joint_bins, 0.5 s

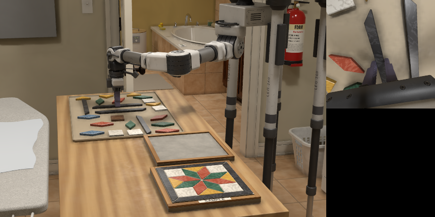R joints -30 88 92 105 93 88 119, 698 -189 22, 0 0 -100, 24 97 0, 20. Torso joints 653. Base. Camera 1436 1832 655, -41 -86 -29, -90 43 0

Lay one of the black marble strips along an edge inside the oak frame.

96 136 115 152 116 139 105 33 128 128 128 128
